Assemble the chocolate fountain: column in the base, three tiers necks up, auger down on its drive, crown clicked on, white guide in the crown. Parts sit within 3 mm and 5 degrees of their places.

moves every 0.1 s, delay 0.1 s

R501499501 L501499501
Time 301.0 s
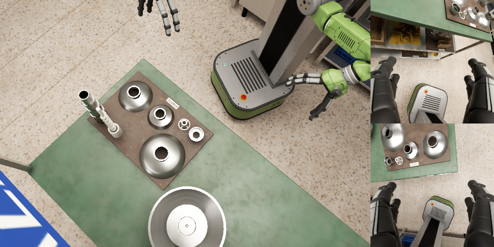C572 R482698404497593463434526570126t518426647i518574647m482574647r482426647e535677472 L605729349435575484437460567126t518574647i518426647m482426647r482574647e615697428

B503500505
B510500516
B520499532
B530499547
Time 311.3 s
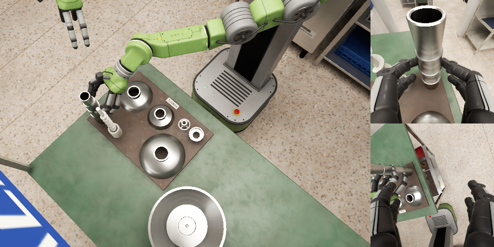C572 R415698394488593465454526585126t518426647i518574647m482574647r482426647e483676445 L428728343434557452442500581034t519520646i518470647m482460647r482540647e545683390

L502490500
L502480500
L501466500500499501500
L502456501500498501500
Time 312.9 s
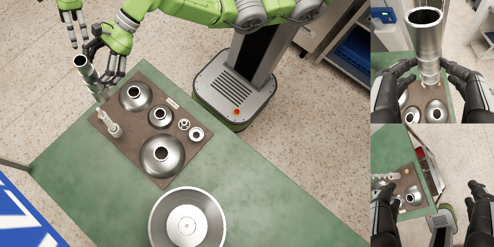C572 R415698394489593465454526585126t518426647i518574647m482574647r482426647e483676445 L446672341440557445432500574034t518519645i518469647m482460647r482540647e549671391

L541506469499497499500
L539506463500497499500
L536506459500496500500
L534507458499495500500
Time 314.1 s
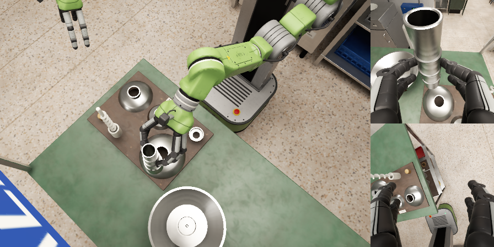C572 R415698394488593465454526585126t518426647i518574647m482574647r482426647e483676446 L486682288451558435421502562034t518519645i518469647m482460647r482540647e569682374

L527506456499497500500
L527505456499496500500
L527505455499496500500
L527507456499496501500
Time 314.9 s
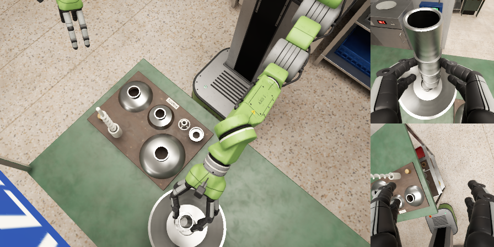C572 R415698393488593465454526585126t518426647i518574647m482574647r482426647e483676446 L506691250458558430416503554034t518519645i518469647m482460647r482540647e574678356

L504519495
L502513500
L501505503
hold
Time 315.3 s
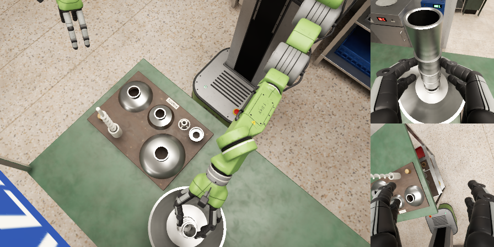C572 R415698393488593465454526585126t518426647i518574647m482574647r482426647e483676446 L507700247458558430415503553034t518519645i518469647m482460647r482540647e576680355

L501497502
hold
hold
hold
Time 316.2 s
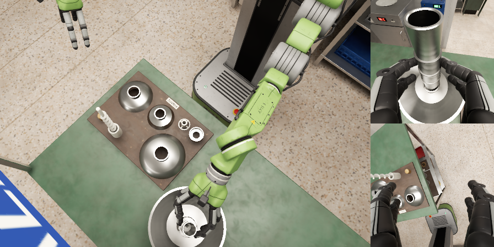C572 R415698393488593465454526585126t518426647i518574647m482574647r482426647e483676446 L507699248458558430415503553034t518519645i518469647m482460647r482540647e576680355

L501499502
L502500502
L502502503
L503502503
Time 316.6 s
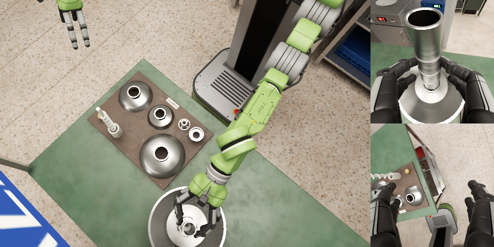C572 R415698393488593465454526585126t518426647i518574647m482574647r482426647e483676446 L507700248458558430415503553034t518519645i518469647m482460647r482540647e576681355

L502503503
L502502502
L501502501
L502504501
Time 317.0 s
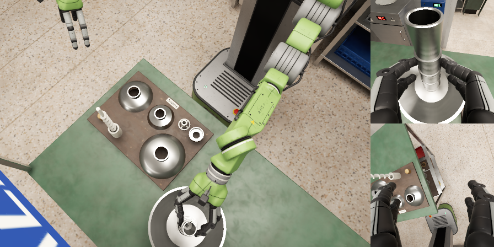C572 R415698393488593465454526585126t518426647i518574647m482574647r482426647e483676446 L508702248458557430415503553034t518519645i518469647m482460647r482540647e576682356

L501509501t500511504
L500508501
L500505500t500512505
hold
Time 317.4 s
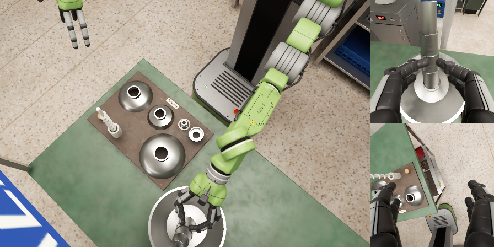C572 R415698394488593465454526585126t518426647i518574647m482574647r482426647e483676446 L508704248458557430415503553014t519517645i518488642m482460647r482540647e576682356

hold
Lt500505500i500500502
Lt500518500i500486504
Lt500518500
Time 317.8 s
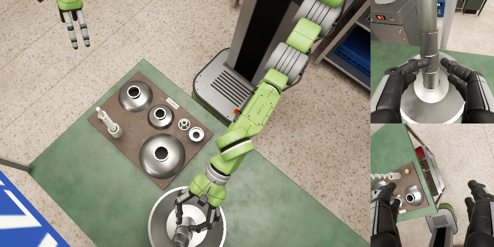C572 R415698394488593465454526585126t518426647i518574647m482574647r482426647e483676446 L508705248458557430415503553021t519524647i518487643m482460647r482540647e576682356

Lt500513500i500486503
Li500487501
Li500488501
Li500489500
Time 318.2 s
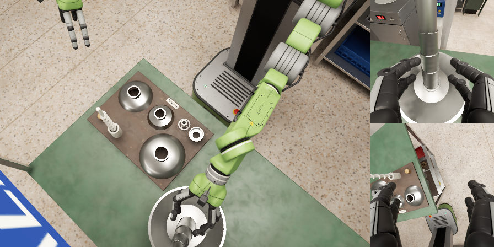C572 R415698394488593465454526585126t518426647i518574647m482574647r482426647e483676445 L507705248458557430415503553055t519540647i518469647m482460647r482540647e576682356

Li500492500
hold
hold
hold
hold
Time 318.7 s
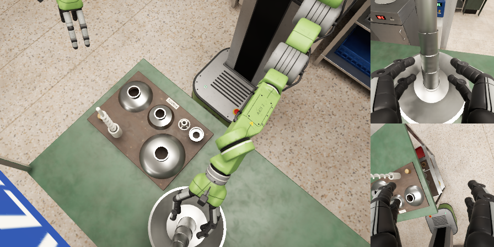C572 R415698394488593465454526585126t518426647i518574647m482574647r482426647e483676446 L507705248458557430415503553065t519541647i518460647m482460647r482540647e576682356

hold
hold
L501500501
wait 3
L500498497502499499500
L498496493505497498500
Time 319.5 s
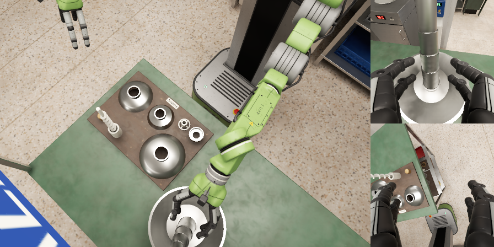C572 R415698394488593465454526585126t518426647i518574647m482574647r482426647e483676446 L507705248458557430415503553065t519541647i518460647m482460647r482540647e576682356

L497495490507496498500
L496495490508495497500
L497496491508495497500
L497497493507496497500
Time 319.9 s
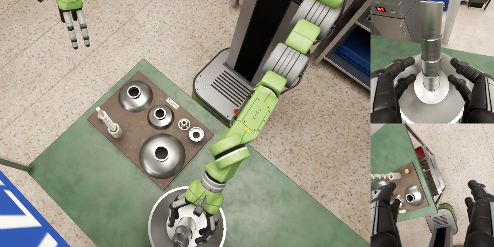C572 R415698394488593465454526585126t518426647i518574647m482574647r482426647e483676446 L506704244464565433413501549065t519541647i518460647m482460647r482540647e572674350

L497500492505498498500
L496501490
L497504491
L498505493
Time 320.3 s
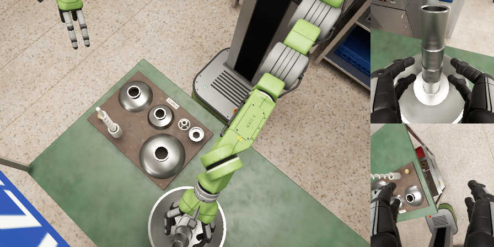C572 R415698394488593465454526585126t518426647i518574647m482574647r482426647e483676446 L504704240468571437411500546065t519541647i518460647m482460647r482540647e568665344

hold
L501500500
hold
hold
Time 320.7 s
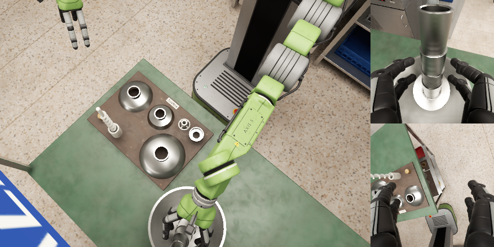C572 R415698394488593465454526585126t518426647i518574647m482574647r482426647e483676446 L503706238468571437411500546065t519541647i518460647m482460647r482540647e567662342

hold
hold
Lt500482500i500512500
Li500513499
Lt500485500i500515498
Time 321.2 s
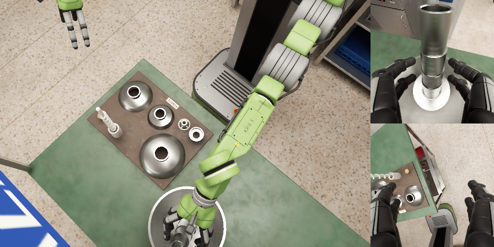C572 R415698394488593465454526585126t518426647i518574647m482574647r482426647e483676446 L503706238468571437411500546050t519531647i518465647m482460647r482540647e567662342

Lt500493499i500515497
Lt500491498i500514496
Lt500489497i500514496
Lt500486496i500514496
Lt499484495
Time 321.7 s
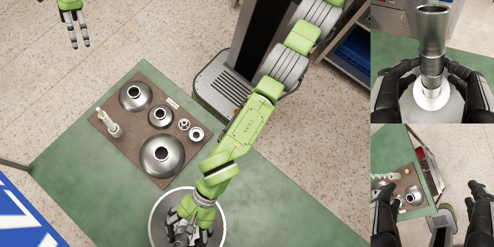C572 R415698394488593465454526585126t518426647i518574647m482574647r482426647e483676446 L503706238468571437411500546034t519524647i518474646m482460647r482540647e567662342

Lt499482494
Lt499481493
Lt500482493
hold
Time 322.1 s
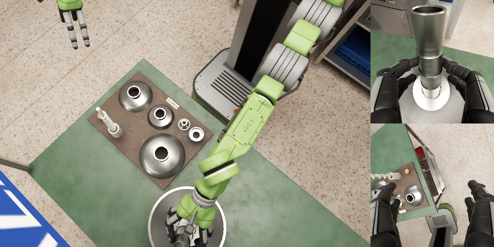C572 R415698394488593465454526585126t518426647i518574647m482574647r482426647e483676446 L503706238468571437411500546033t518520647i518471646m482460647r482540647e567662342

hold
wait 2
L503498502
hold
hold
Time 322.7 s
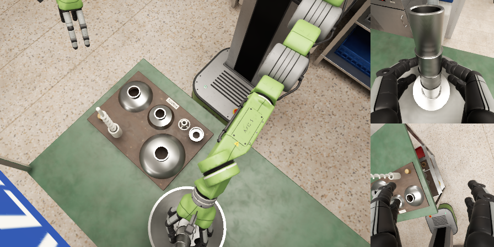C572 R415698394488593465454526585126t518426647i518574647m482574647r482426647e483676446 L503706238468571437411500545033t518520646i518471646m482460647r482540647e567663342

hold
L503497504498500501500
L504496507496500502500
L504496509494500502500
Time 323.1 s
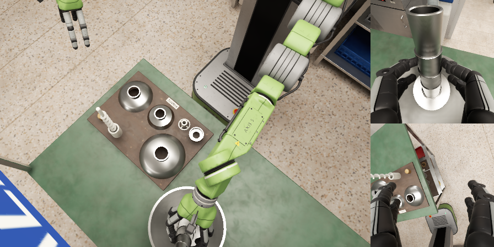C572 R415698393488593465454526585126t518426647i518574647m482574647r482426647e483676446 L503706238468570436411500545033t518519646i518470646m482460647r482540647e567664343

L504496510493500502500
L504496511492500502500
L504497511492500502500
L504497510492500502500
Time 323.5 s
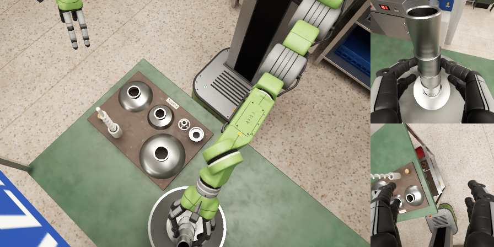C572 R415698393488593465454526585126t518426647i518574647m482574647r482426647e483676446 L505705242466563430411501545033t518518646i518469647m482460647r482540647e570673349

L504497510492500502500
L505497510493500502500
L505498510493500502500
L504498508494500502500
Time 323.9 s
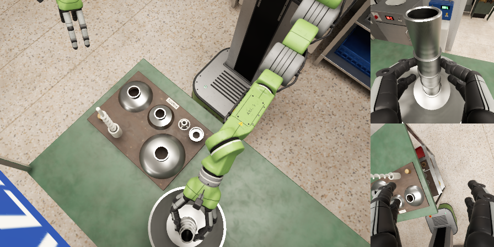C572 R415698393488593465454526585126t518426647i518574647m482574647r482426647e483676446 L506705245464554424411504545033t518518646i518469647m482460647r482540647e574682356

L503499506496500501500
hold
L501498502
hold
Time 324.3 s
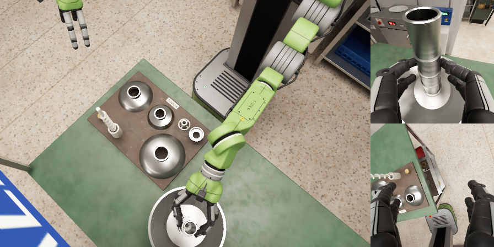C572 R415698394488593465454526585126t518426647i518574647m482574647r482426647e483676446 L507705247463549421411504545033t518518646i518469647m482460647r482540647e575685359

hold
hold
L501499502
L501502501
L500503501
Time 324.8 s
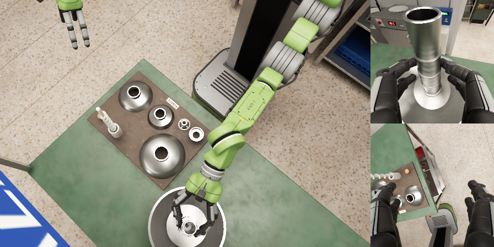C572 R415698393488593465454526585126t518426647i518574647m482574647r482426647e483676446 L507706247463549421411504545033t518518646i518469647m482460647r482540647e575685359

L501503501499500499500
L501502502
L501502502
L501500502
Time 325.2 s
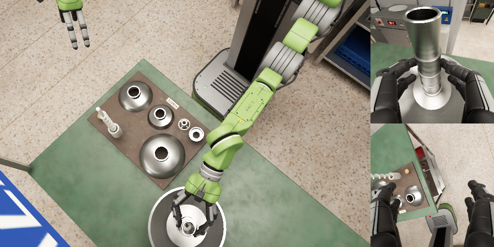C572 R415698393488593465454526585126t518426647i518574647m482574647r482426647e483676446 L506708247464549421411505545033t518518646i518469647m482460647r482540647e575686359

hold
hold
Lt500518501i500488500m500499500r500501500
Li500486501
Lt500518501i500485501
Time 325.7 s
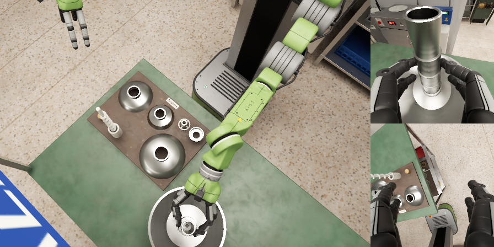C572 R415698394488593465454526585126t518426647i518574647m482574647r482426647e483676446 L506708247464549421411505545036t518520646i518469647m482460647r482540647e575686359

L501502501t500516499i500491500
Lt500508499i500500499
Lt501502500i500503499
Li500504500
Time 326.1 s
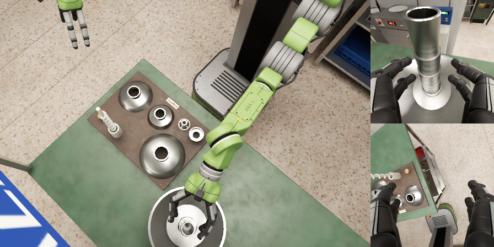C572 R415698394488593465454526585126t518426647i518574647m482574647r482426647e483676446 L506708247464549421411506545072t518543646i518455647m482460647r482540647e575686359

L502500501i500502500
Lt500499500
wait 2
Li500501500
hold
L500500500
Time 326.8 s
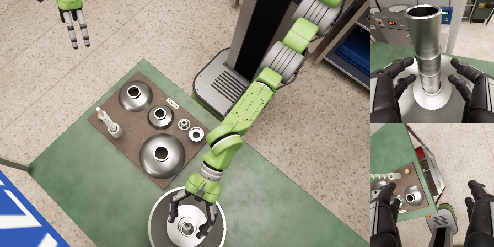C572 R415698394488593465454526585126t518426647i518574647m482574647r482426647e483676446 L506709247464549421411506545066t519541647i518459647m482460647r482540647e575686359

hold
hold
hold
L505499511t500504500i500496500m500495500r500505500
L509500522
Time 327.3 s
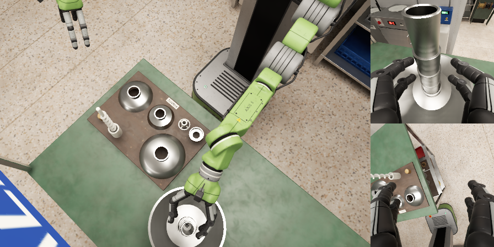C572 R415698394488593465454526585126t518426647i518574647m482574647r482426647e483676446 L506709247464549421411506545066t519541647i518459647m482460647r482540647e575686359

L511503533501501500500t500504500
L511505541501503500500
L507510546501506500500
L501514546502510501500
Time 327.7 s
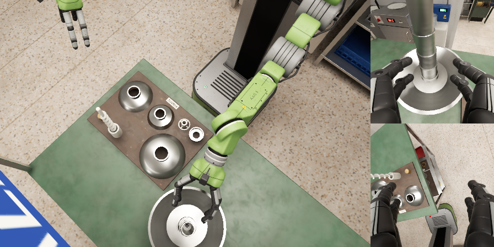C572 R415698394488593465454526585126t518426647i518574647m482574647r482426647e483676446 L510710260462550422412505546074t519545647i518455647m482455647r482545647e581693369

L496516546502512501500
L492518546502512500500
L487520546502511500500
L483520544502511501500
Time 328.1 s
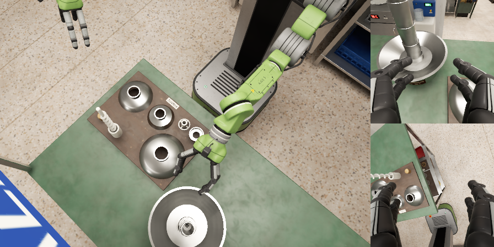C572 R415698394488593465454526585126t518426647i518574647m482574647r482426647e483676445 L508717280451552430420504560074t519546646i518455647m482455647r482545647e589700381

L478521542502511501500
L474522538502510500500
L471521532502509500500
L471519526502508501500
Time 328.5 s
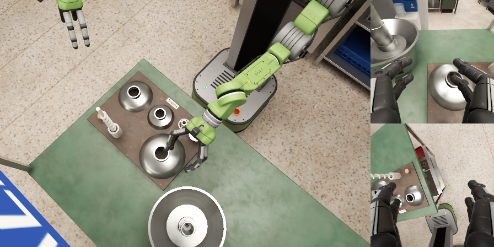C572 R415698394488593465454526585126t518426647i518574647m482574647r482426647e483676445 L499726298441553440430502571074t519546646i518455647m482455647r482545647e592703389

L477515519502506500500
L484509512501504500500
L493505506
L499501502
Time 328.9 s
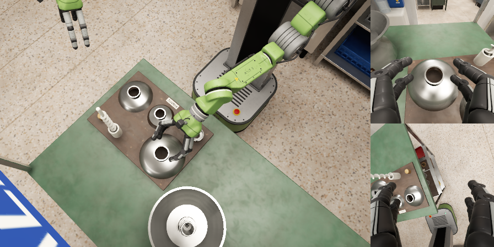C572 R415698394488593465454526585126t518426647i518574647m482574647r482426647e483676445 L488733306436555446436500577074t519546646i518455647m482455647r482545647e589703389

hold
hold
hold
hold
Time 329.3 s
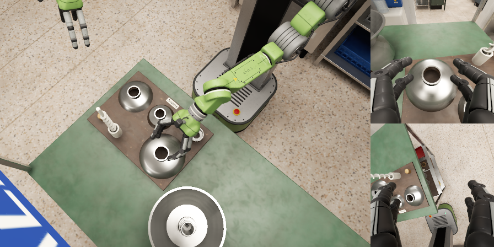C572 R415698394488593465454526585126t518426647i518574647m482574647r482426647e483676445 L488733307435554447436500577074t519546646i518455647m482455647r482545647e589704389

L498506497
L495513495500501500500
L493519493
L493521493
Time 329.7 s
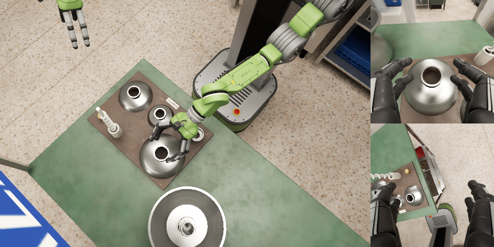C572 R415698394488593465454526585126t518426647i518574647m482574647r482426647e483676445 L486737305435555447437500578074t519546646i518455647m482455647r482545647e587704388

L495518494
L497513497
L499506499
L500501500500500501500
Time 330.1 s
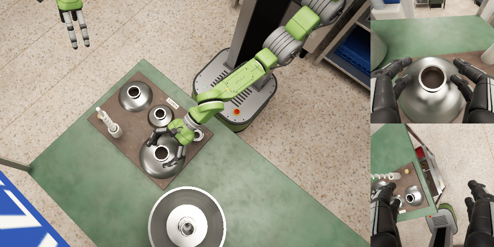C572 R415698394488593465454526585126t518426647i518574647m482574647r482426647e483676445 L483745303435555447437500578074t519546646i518455647m482455647r482545647e584704385

hold
hold
Lm500509500r500491500
Lm500512501r500488501
Lm500515499r500485499
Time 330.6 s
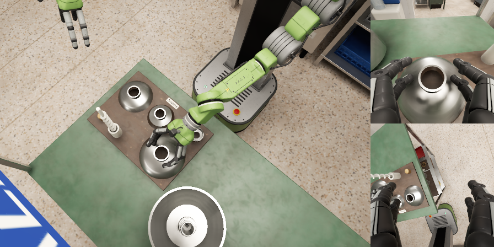C572 R415698394488593465454526585126t518426647i518574647m482574647r482426647e483676445 L483745303435554447437500578074t519546647i518455647m482456647r482544647e584704385

Lm500515498r500485498
Lm500515497r500485497
Lm500515497r500485497
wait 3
L501488501500499500500
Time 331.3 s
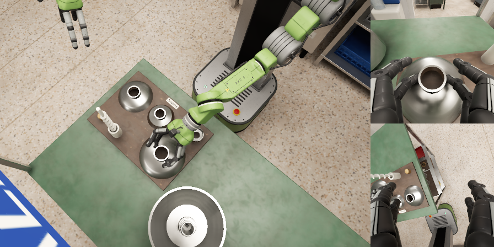C572 R415698394488593465454526585126t518426647i518574647m482574647r482426647e483676445 L483745303435554447437500578074t519546647i518455647m482468647r482533647e584704385

L501474501
L501457499500498500500
L502448499500498500500
L502443498500497501500
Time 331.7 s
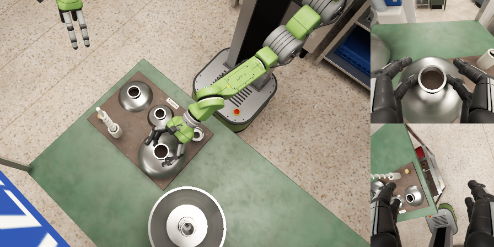C572 R415698394488593465454526585126t518426647i518574647m482574647r482426647e483676445 L483736303436555446436500577074t519546647i518455647m482468647r482533647e584702385

L502442496500497501500
L503443494500497500500
L504443492500497500500
L505444489500497500500
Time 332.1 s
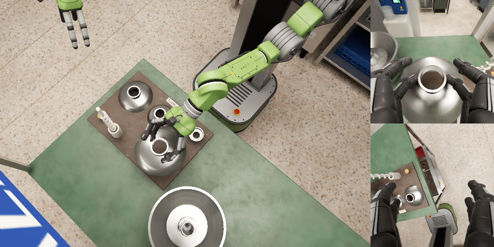C572 R415698394488593465454526585126t518426647i518574647m482574647r482426647e483676445 L484712301438554444433500574074t519546647i518455647m482468647r482533647e582697384

L506444486500496500500
L508446483500495500500
L510448479500495500500
L512452473500494500500
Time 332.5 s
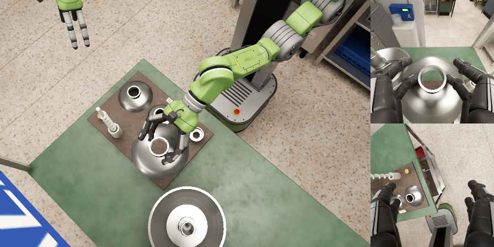C572 R415698394488593465454526585126t518426647i518574647m482574647r482426647e483676445 L486690295441554440429499570074t519546647i518455647m482468647r482533647e577688378

L514457468500494500500
L516462464500494500500
L518466460500494500500
L519472457500494500500
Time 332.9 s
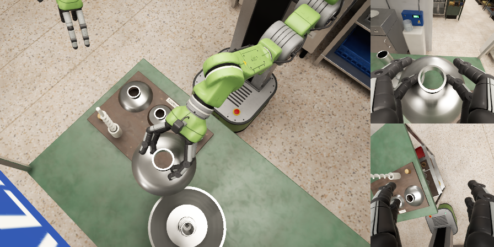C572 R415698394488593465454526585126t518426647i518574647m482574647r482426647e483676445 L491671281446554436423499564074t519546647i518455647m482468647r482533647e572677369

L520476455499495500500
L521482453499496500500
L521488452499496501500
L520497455500496501500
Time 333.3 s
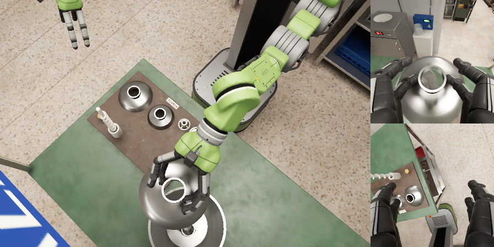C572 R415698394488593465454526585126t518426647i518574647m482574647r482426647e483676446 L498662261451555432418500558074t519546647i518455647m482468647r482533647e571666357

L518505462500496500500
Re499498499 L513520474499497500500e502506487
L507533486
L504534495
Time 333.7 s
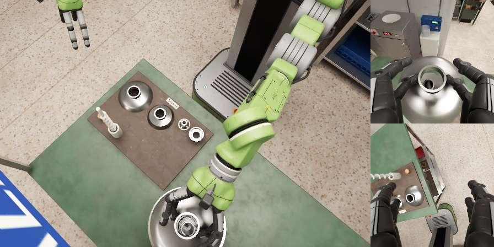C572 R415698393488593465454526585126t518426647i518574647m482574647r482426647e484676446 L505664244455555429416499554074t519546647i518455647m482468647r482533647e572662348

L502522500
L501510502
L501503502
hold
